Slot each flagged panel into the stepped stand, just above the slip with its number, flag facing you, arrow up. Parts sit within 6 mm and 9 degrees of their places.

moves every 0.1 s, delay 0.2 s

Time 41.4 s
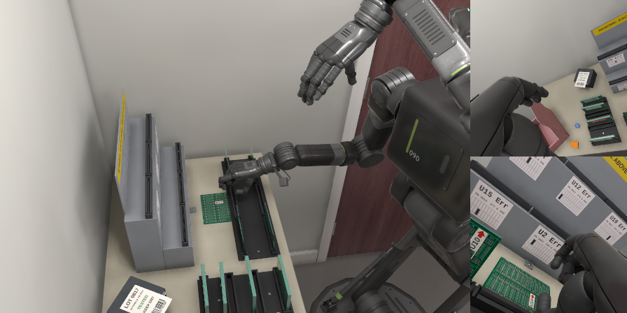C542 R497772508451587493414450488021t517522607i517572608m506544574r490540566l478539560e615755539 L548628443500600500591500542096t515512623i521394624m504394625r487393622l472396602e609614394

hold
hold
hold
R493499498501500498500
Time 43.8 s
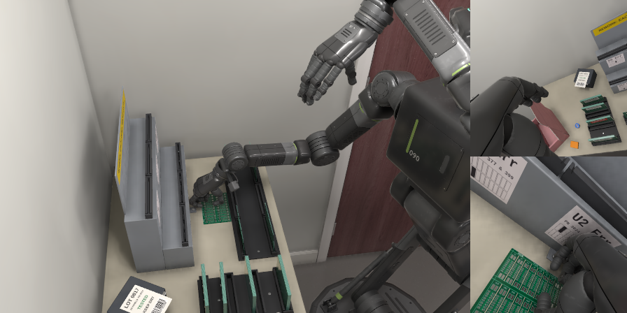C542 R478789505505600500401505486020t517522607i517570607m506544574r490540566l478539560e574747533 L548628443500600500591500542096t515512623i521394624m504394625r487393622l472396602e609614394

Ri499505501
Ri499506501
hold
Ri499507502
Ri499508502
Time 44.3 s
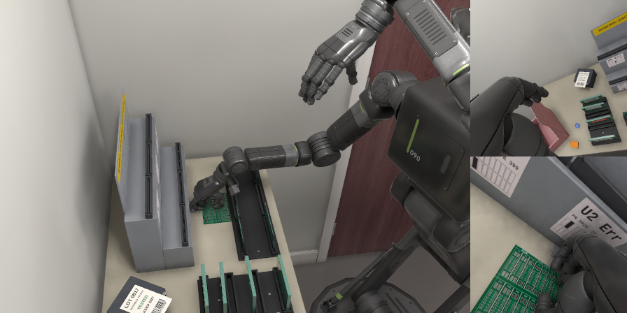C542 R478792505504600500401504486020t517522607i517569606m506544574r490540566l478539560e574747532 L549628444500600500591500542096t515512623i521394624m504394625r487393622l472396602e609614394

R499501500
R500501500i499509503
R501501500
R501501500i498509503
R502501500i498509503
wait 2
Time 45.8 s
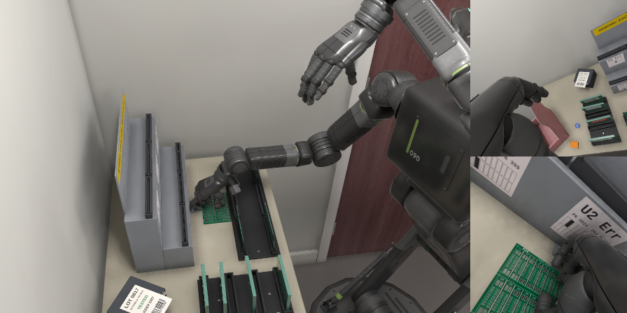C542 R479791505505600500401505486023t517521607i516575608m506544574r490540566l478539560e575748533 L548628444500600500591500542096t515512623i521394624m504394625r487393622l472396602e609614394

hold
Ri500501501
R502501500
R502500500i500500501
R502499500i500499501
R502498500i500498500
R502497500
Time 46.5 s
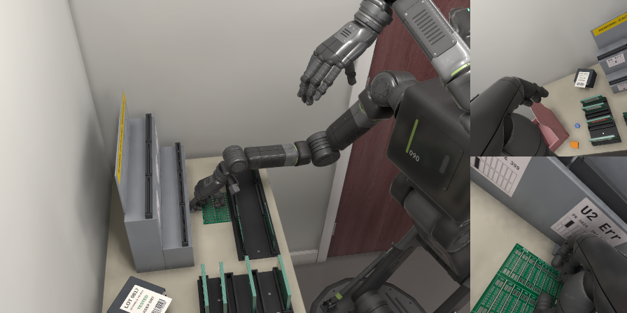C542 R479791505507600501401507486023t517521607i516576609m506544574r490540566l478539560e574747533 L548628443500600500591500542096t515512623i521394624m504394625r487393622l472396602e609614394

R502497500i500497499
R502496500
R502495500i501496499
R502495500i501495498
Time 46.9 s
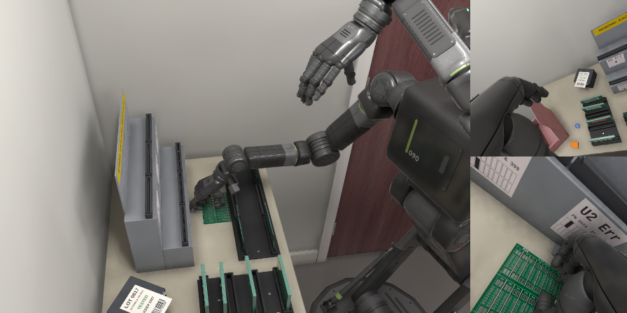C542 R479791505507600501401507486023t517521607i516576609m506544574r490540566l478539560e574747533 L548628443500600500591500542096t515512623i521394624m504394625r487393622l472396602e609615394

R503495500
R503496500i501494498
R503496500500500501500i501494498
R503496500i501493497
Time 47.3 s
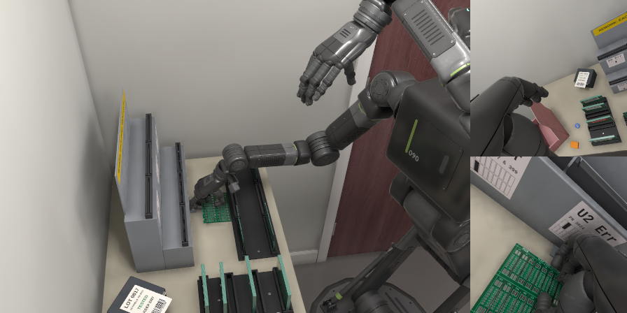C542 R479789505507600501401507486023t517521607i516575609m506544574r490540566l478539560e574747533 L548628443500600500591500542096t515512623i521394624m504394625r487393622l472396602e609614394

R503496500
R504495500
R505495500i501493498
R505495500
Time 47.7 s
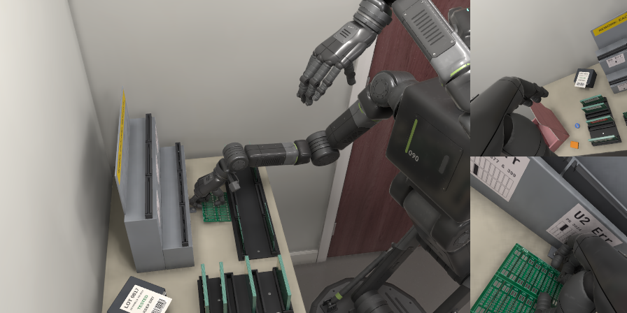C542 R479788506506600501401506486023t517521607i517574608m506544574r490540566l478539560e574747533 L548628443500600500591500542096t515512623i521394624m504394625r487393622l472396602e609614394

R505496500i501492498
R505497500
hold
hold
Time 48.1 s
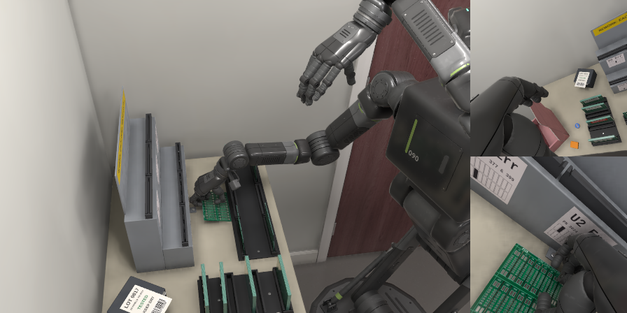C542 R480786506506600501401506486022t517522607i517574608m506544574r490540566l478539560e574747534 L548628443500600500591500542096t515512623i521394624m504394625r487393622l472396602e609614394

Ri501491498
hold
R505499500
R506496500500500500500i501491497
R508493501i501491497
R509492501
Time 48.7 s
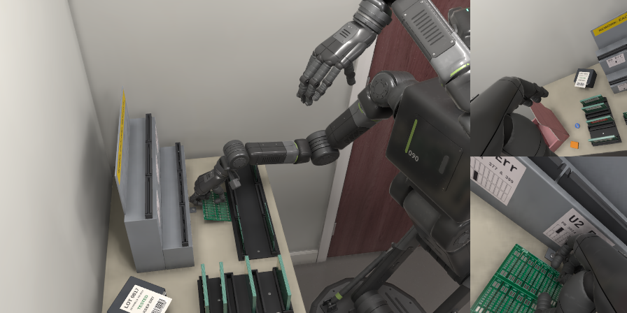C542 R480785506506600501401506486022t517522607i516573608m506544574r490540566l478539560e574747534 L548628443500600500591500542096t515512623i521394624m504394625r487393622l472396602e609614394

R509492501500500501500
R509494501500500503500i501491498
R510494501499500504500
R511495501499500505500
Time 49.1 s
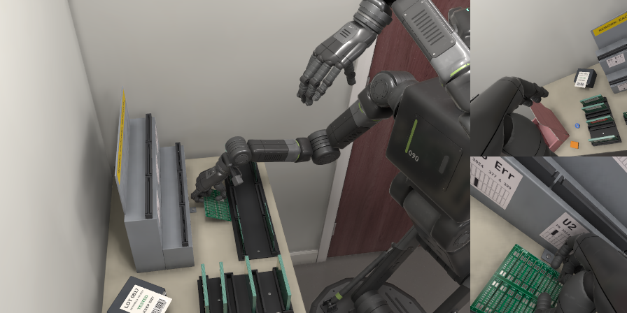C542 R481781506504600500401504486021t517522607i517572607m506544574r490540566l478539560e575747535 L548628443500600500591500542096t515512623i521394624m504394625r487393622l472396602e609614394

R511495501499500505500
R511496501500500504500
R511496501500500504500i500493500
R512497501499500504500
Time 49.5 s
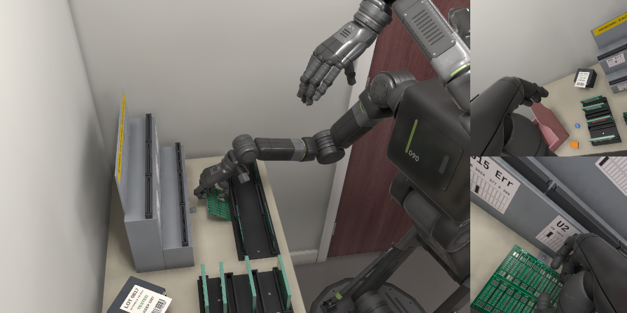C542 R483778506496600499401496486021t517522607i517571606m506544574r490540566l478539560e580749537 L548628443500600500591500542096t515512623i521394624m504394625r487393622l472396602e609614394

R512497501499500505500i500494500
R512498501499500505500
R512498501499500505500i500495499
R513499501499500504500
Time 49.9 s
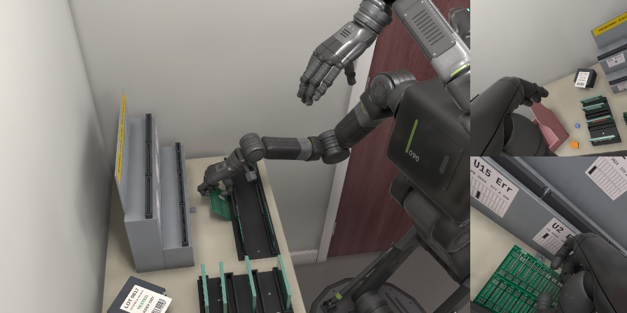C542 R485775506489599498402489486021t517522607i517571607m506544574r490540566l478539560e584750538 L548628443500600500591500542096t515512623i521394624m504394625r487393622l472396602e609614394

R513499501500500504500
R512499501500500504500i500496500
R512500501499500505500
R512501501499500507500i500497501
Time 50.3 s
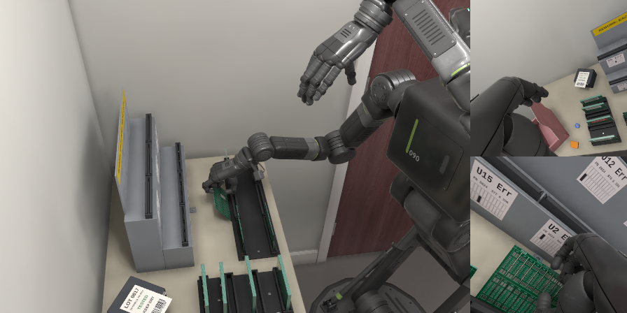C542 R488773507482598497403481486021t517522607i517571607m506544574r490540566l478539560e590751540 L548628443500600500591500542096t515512623i521394624m504394625r487393622l472396602e609615394

R512502501499500509500
R513502501499500509500
R513502501499500509500i500498501
R512502501499500509500
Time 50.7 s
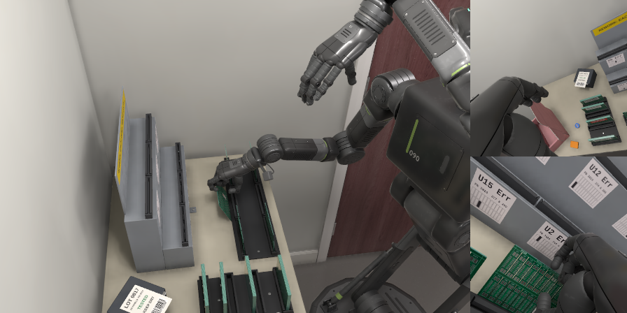C542 R491772507471595496405470487021t517522607i517571607m506544574r490540566l478539560e597753541 L548628443500600500591500542096t515512623i521394624m504394625r487393622l472396602e609614394

R512503501499500510500
R512503501499500510500i500498500
R512503501499500509500
R511504501499501509500
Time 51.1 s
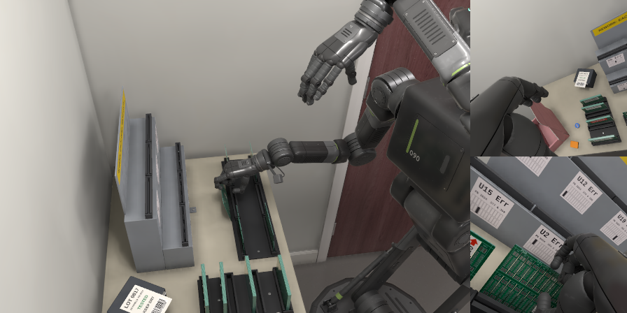C542 R495771508458590494411457487021t517522607i517572608m506544574r490540566l478539560e607754541 L548628444500600500591500542096t515512623i521394624m504394625r487393622l472396602e609614394

R511504501498501509500
R511504501498500510500
R509504501499500508500
hold
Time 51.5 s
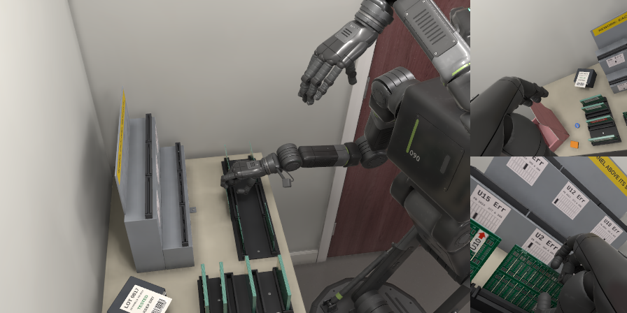C542 R498771508446584492417446489021t517522607i517572608m506544574r490540566l478539560e617755539 L548628444500600500591500542096t515512623i521394624m504394625r487393622l472396602e609614394

hold
hold
R500502499500500501500i500498500
R500502499500500503500t500503499i500497499m500500499l501500499
Rt500505499i500496499m500500497r500500498l501500497
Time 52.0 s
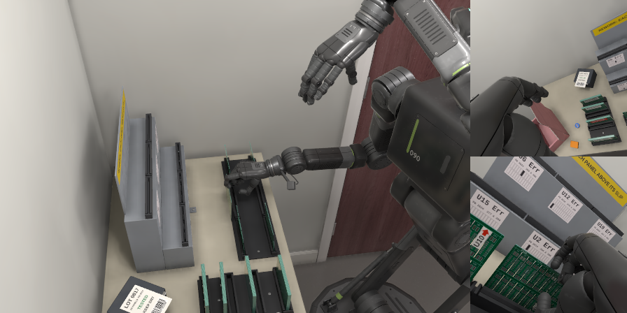C542 R500771508441580491420441489021t517522607i517572608m506544574r490540566l478539560e622755537 L548628444500600500591500542096t515512623i521394624m504394625r487393622l472396602e609614394

R500501499t500504499r500500497
R500500499i500497500m500500497r500500497l500500497
R500499499m500500497r500500497l500500498
R500499499m500500497r500500497l500501498
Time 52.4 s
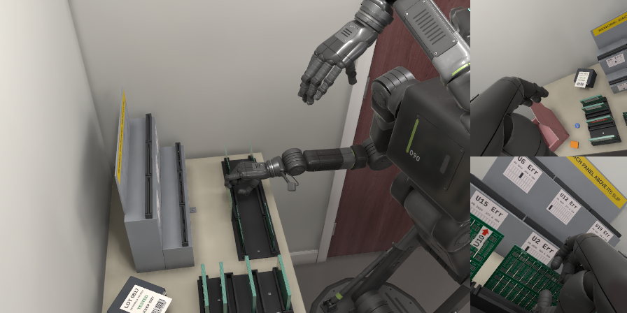C542 R500772508439579491422438489017t517525606i517571607m506544572r490540564l479539557e623755536 L548628444500600500591500542096t515512623i521394624m504394625r487393622l472396602e609614394

R500498499t500501500i500497500m500500497r500501498l500501498
R500498499t500502500i500496500m500500497r500501498
R500498499m500500498r500501499
R501499499t500502500i500497500r500501499
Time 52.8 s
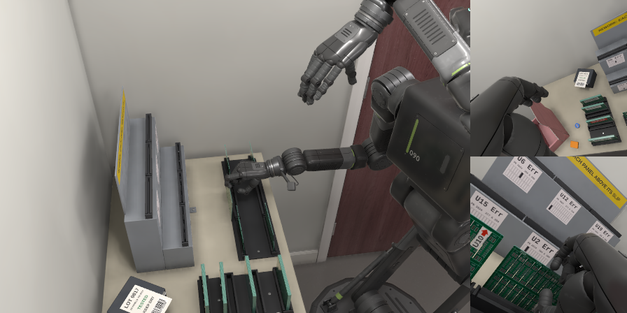C542 R500771509439579491422438489015t517526606i517569607m506544568r490540561l479540555e623755536 L548628444500600500591500542096t515512623i521394624m504394625r487393622l472396602e609614394

R502499499t500502500i500497500
R503498499t501502500m500500501
R502497499t501502500i500497500
R501496499t500502500
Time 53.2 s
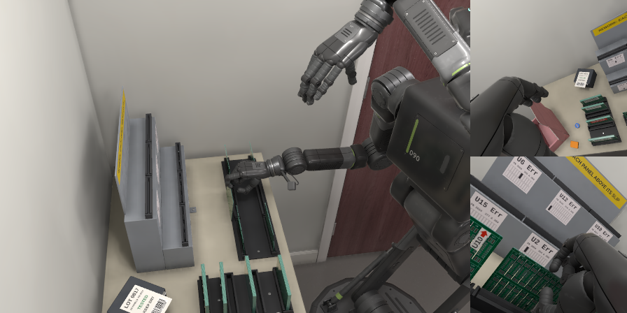C542 R500771509439579491422438489011t517529606i518566607m506544566r490541559l478540554e623755537 L548628444500600500591500542096t515512623i521394624m504394625r487393622l472396602e609614394

R499495499t500503499i500497499
R498496499t500504499i500497499m500500499
Rt500500501i500500501m500500507r500499507l500499506
R499501499500500498500t500499501l500499505
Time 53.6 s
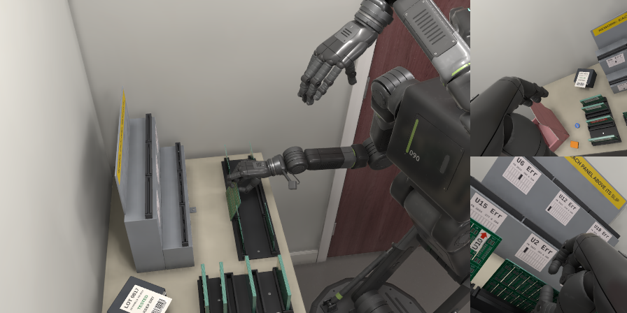C542 R500770509439579491422439489007t517531605i518563606m506544567r490541559l478540554e623755537 L548628444500600500591500542096t515512623i521394624m504394625r487393622l472396602e609614394

R499503499501500496500t500501500i500498500m500500504r500500504l500500503
R498504499501500492500t501500500i500499500m500500502r500500501l501500501
R497504498502500489500t500503499i500497499m500500499r500500499l501500500
R495503498502500487500t500499501i500501501m500500501r500500501l500500501
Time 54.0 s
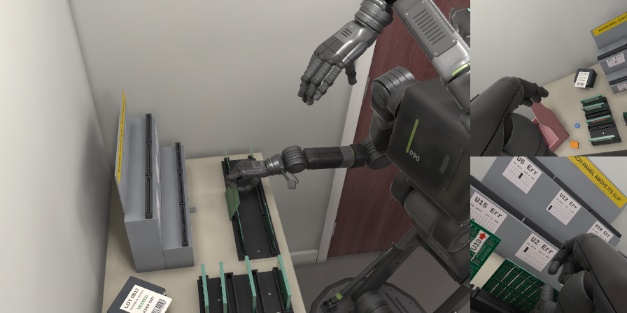C542 R500770509441580492420441489005t517532606i518562607m506543573r490540565l478539559e622755537 L548628444500600500591500542096t515512623i521394624m504394625r487393622l472396602e609614394

R494503498502500486500
R495502499502500485500
R495501498502500484500
R495500499503500484500
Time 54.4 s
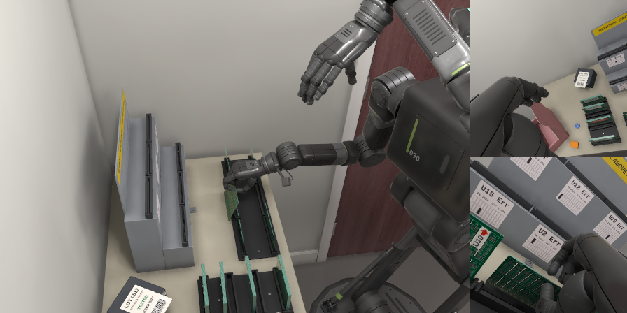C542 R499772508455589493412454488004t518533606i518561608m506543573r490540566l479539559e614754540 L548628444500600500591500542096t515512623i521394624m504394625r487393622l472396602e609614394

R495500498502500486500
R497500499502500491500
hold
R501499499500500499500
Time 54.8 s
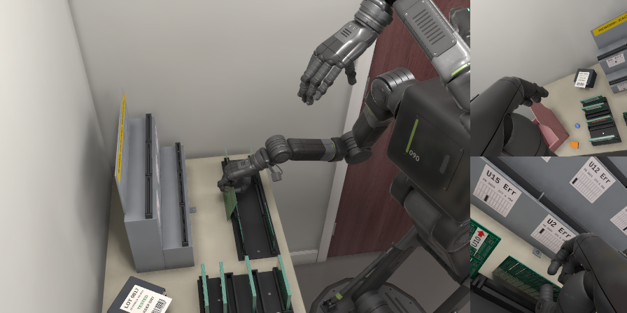C542 R497773508474596496404474487005t518532606i518562608m506543574r490541566l478539560e603753542 L548628444500600500591500542096t515512623i521394624m504394625r487393622l472396602e609614394

Rt500503500i500497500
Rt500505500i500495500
hold
Ri501495500
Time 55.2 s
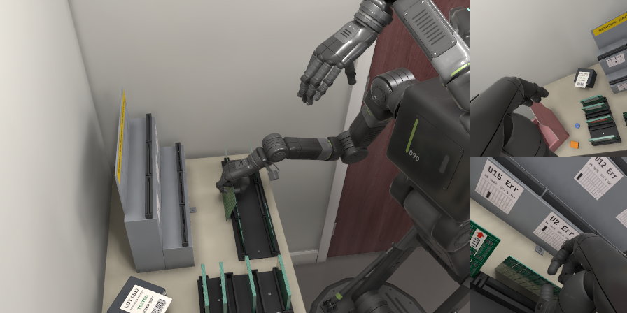C542 R497774508478597497403478487004t518533607i518561608m506543574r490541566l478539560e601753542 L548628443500600500591500542096t515512623i521394624m504394625r487393622l472396602e609614394

Ri501495500
Rt500501500i501495500
Rt500502500i500496500
Rt500504500
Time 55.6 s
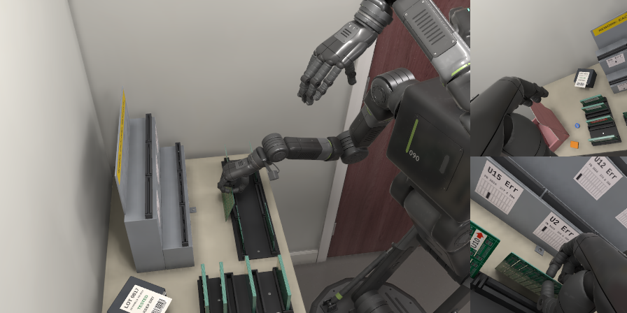C542 R497774508478597497403477487000t518537607i519555608m506543574r490541566l478539560e601753542 L548628443500600500591500542096t515512623i521394624m504394625r487393622l472396602e609614394

Rt500500499i500499499
Rt501502498i501497498m500500499r500500499l501500499
Rt501504496i501494496m500500497r500500497l501500497
Rt501506497
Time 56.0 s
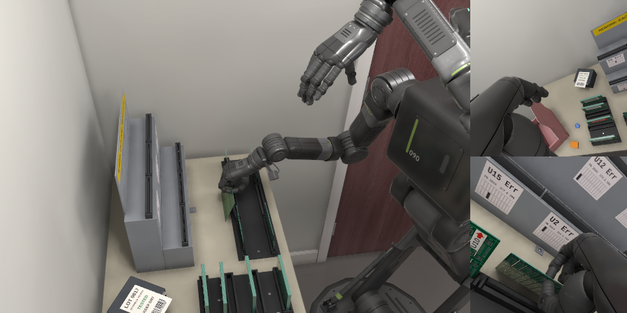C542 R497774508478597497403477487000t517539607i519553609m507543574r490541566l478539560e601753542 L548628443500600500591500542096t515512623i521394624m504394625r487393622l472396602e609614394

Ri501494497m500500497r500500497
Rm500500497r499500497l500500498
Rm500500497l500500498
Rm500500497r500500497l500501498
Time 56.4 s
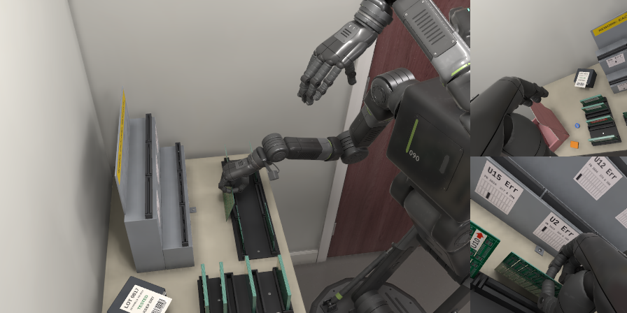C542 R497774508478597497403477487000t518539606i519551608m507543570r491540563l479539557e601753542 L548628443500600500591500542096t515512623i521394624m504394625r487393622l472396602e609614394

hold
Rt500506497m500500497r500501497l500501498
R499496499
R497489499501500499500m500500497r500501497l500501498
R493482498501500497500
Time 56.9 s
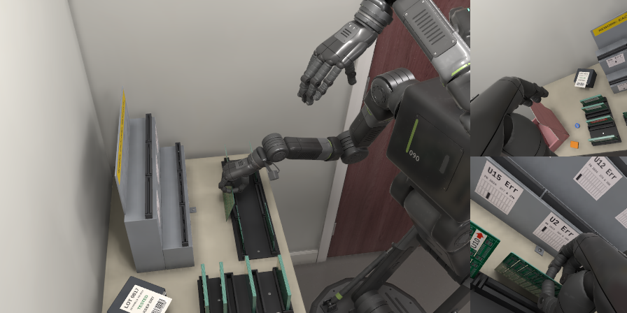C542 R497774508478597497403477487000t518538606i519551608m507544566r490541559l478541553e601753542 L548628443500600500591500542096t515512623i521394624m504394625r487393622l472396602e609614394

R489478498501500496500
R486477497500500495500m500501499r499501499l500501499
R485477497501499494500
R486478497501499494500
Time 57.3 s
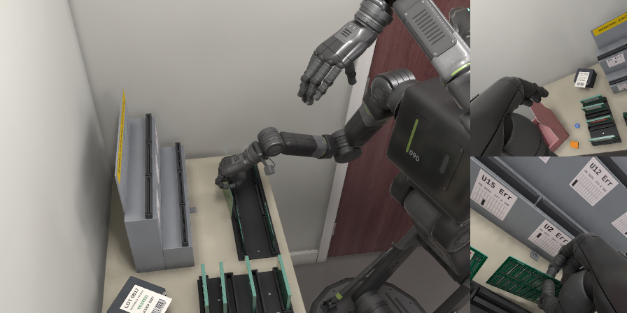C542 R494767508481598497403481487000t517539606i519551608m507544564r490542557l478542552e595752542 L548628444500600500591500542096t515512623i521394624m504394625r487393622l472396602e609614394

R488481498
R492486498500500498500
R497492499
hold
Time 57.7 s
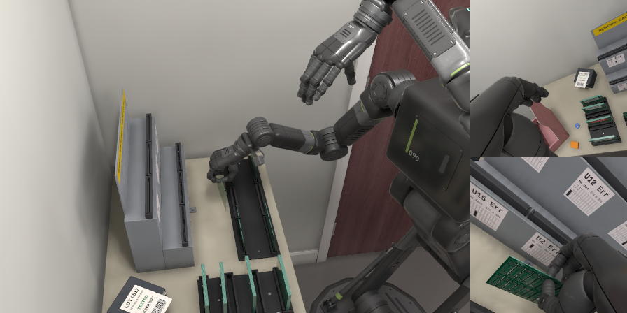C542 R489760507488599498402488486000t517539606i519551608m507545563r490542556l478542551e583749541 L548628443500600500591500542096t515512623i521394624m504394625r487393622l472396602e609614394

hold
hold
R500490499
R499480499
R495466502
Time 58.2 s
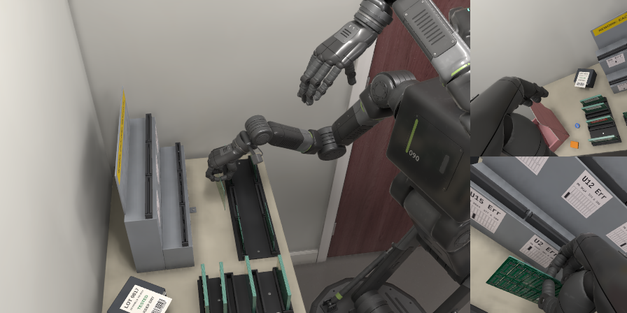C542 R488759507488599498402488486000t517539606i519551608m507545563r490542556l478542551e581748541 L548628443500600500591500542096t515512623i521394624m504394625r487393622l472396602e609615394

R490457505
R479451510501501500500
R470451514501502500500
R464453518502503500500
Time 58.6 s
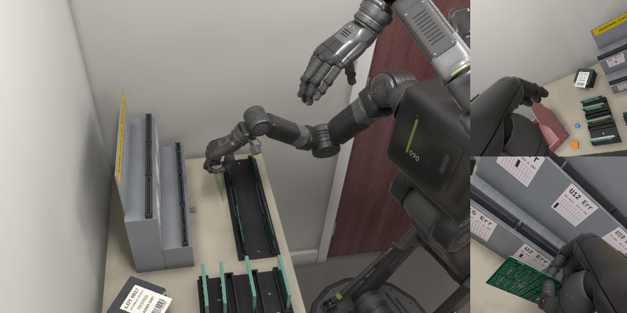C542 R486748508488599498402488486000t517539606i519551608m507545563r490542556l478542551e575745541 L548628443500600500591500542096t515512623i521394624m504394625r487393622l472396602e609615394

R461455519502503501500
R459457521502503502500
R458460521502503502500
R457461521503503501500
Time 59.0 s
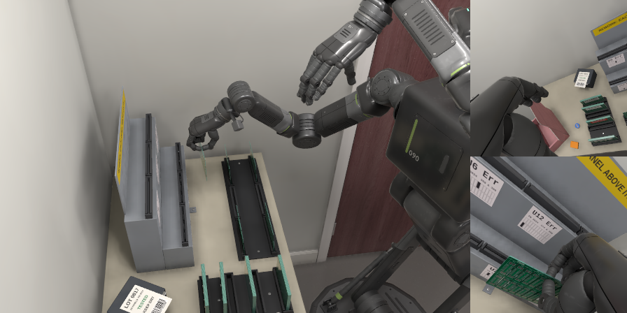C542 R473730515488599501401488489000t517539606i519551608m507545563r490542556l478542551e558733541 L548628443500600500591500542096t515512623i521394624m504394625r487393622l472396602e609614394

R455462522503504501500
R455465523503503502500
R454468524502503502500
R453473523502502502500
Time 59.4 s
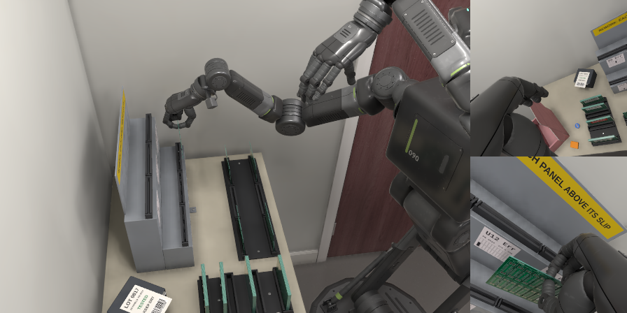C542 R455715523488599504401488493000t517539606i519551608m507545563r490542556l478542551e545717539 L548628443500600500591500542096t515512623i521394624m504394625r487393622l472396602e609614394

R456479521
R467491516501501502500
R480502510
R491506504
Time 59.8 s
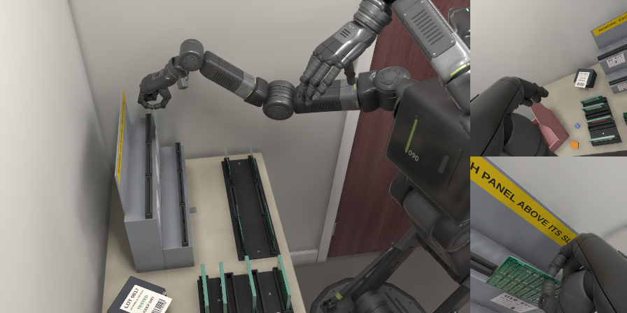C542 R437705533487599507401487495000t517539606i519551608m507545563r490542556l478542551e535697534 L548628443500600500591500542096t515512623i521394624m504394625r487393622l472396602e609614394

hold
hold
hold
hold
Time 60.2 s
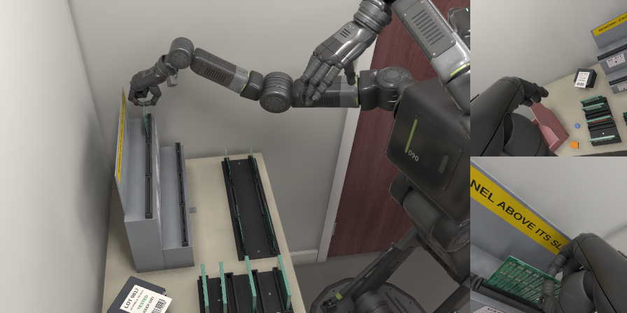C542 R431706536486599507401486496000t517539606i519551608m507545563r490542556l478542551e533691533 L548628443500600500591500542096t515512623i521394624m504394625r487393622l472396602e609614393

hold
hold
R503498499
hold
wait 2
